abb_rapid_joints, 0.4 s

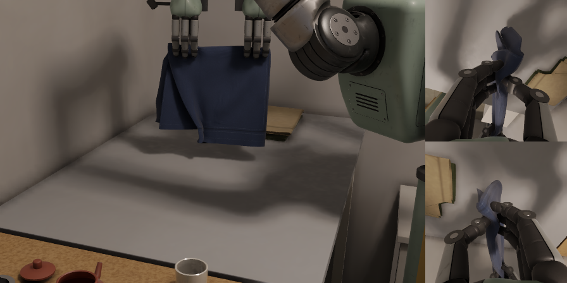R joints 139 -8 -110 84 -68 51 38, 452 114 1075, 0 -1 -100, -83 56 0, 5, tips 0 -16 144, 23 -1 145, 0 7 148, -23 2 146. L joints 145 30 -137 94 -75 44 -73, 545 266 1072, -1 1 -100, 84 -55 -1, 5, tips 0 17 143, 23 3 145, 0 -5 147, -23 0 145. Torso joints 641. Base. Camera -689 966 1311, 80 -51 -32, -53 -85 3
T_ROB_R: MoveAbsJ [138.8,-8.4,-109.6,84.1,-67.7,50.6,37.8], vmax, fine, tool0;
T_ROB_R: g_MoveTo 5.4;
T_ROB_R: Set_thumb [0.0,-16.2,143.7];
T_ROB_R: Set_index [23.0,-0.7,145.0];
T_ROB_R: Set_middle [0.0,6.9,147.7];
T_ROB_R: Set_ring [-23.0,1.7,145.5];
T_ROB_L: MoveAbsJ [144.5,29.5,-137.0,94.0,-74.8,43.9,-72.6], vmax, fine, tool0;
T_ROB_L: g_MoveTo 4.5;
T_ROB_L: Set_thumb [0.0,16.9,142.7];
T_ROB_L: Set_index [23.0,2.9,145.3];
T_ROB_L: Set_middle [0.0,-5.3,146.8];
T_ROB_L: Set_ring [-23.0,-0.1,144.6];
Set_torso [641.4];
Set_base [0.0,0.0,0.0];

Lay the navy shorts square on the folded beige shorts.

T_ROB_R: MoveAbsJ [139.0,-8.3,-109.1,84.5,-67.8,50.4,38.3], vmax, fine, tool0;
T_ROB_R: g_MoveTo 0.4;
T_ROB_R: Set_thumb [0.0,9.3,130.5];
T_ROB_R: Set_index [23.0,-11.1,139.4];
T_ROB_R: Set_middle [0.0,-12.0,138.5];
T_ROB_R: Set_ring [-23.0,-10.7,138.8];
T_ROB_L: MoveAbsJ [145.0,30.0,-136.9,94.7,-74.9,43.7,-72.4], vmax, fine, tool0;
T_ROB_L: g_MoveTo 0.0;
T_ROB_L: Set_thumb [0.0,-5.2,132.0];
T_ROB_L: Set_index [23.0,14.2,139.1];
T_ROB_L: Set_middle [0.0,10.7,139.0];
T_ROB_L: Set_ring [-23.0,9.9,138.7];
Set_base [56.7,-2.1,-12.1];
